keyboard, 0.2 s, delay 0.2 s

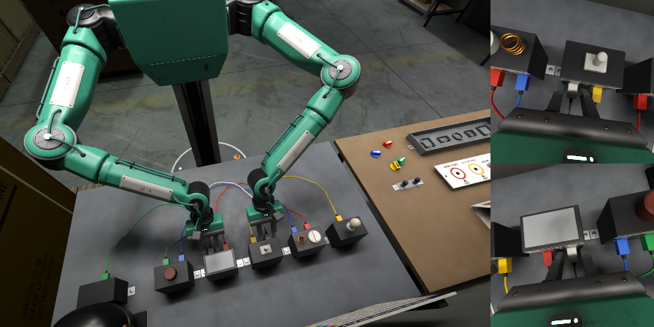R -116 773 201, 12 86 -49, -97 0 -24, 34. L 71 774 248, 13 87 -48, -97 1 -24, 34. Base. Camera 831, 0 82 58, 100 1 0

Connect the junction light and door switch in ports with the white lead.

R> a2 r9 w5 L> a1 r10 w6
